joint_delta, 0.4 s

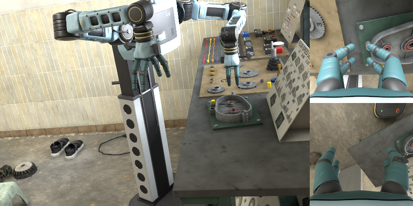R joints 7 108 2 106 -70 93 106, 388 -439 314, 0 0 -100, 0 100 0, 112, tips 19 -66 131, 19 66 131, -19 66 131, -19 -66 131. L joints 74 46 -92 120 -106 84 11, 380 126 102, 0 0 -100, 44 -90 1, 28, tips 18 22 131, 19 -22 131, -19 -22 131, -19 22 131. Torso joints 781. Base. Camera 1123 -1260 677, -62 69 -37, 77 61 -16

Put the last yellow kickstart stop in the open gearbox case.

R499501501500500500500500 L498643506434530454219499t500499500i500500500m500500500r500500500 B500500500
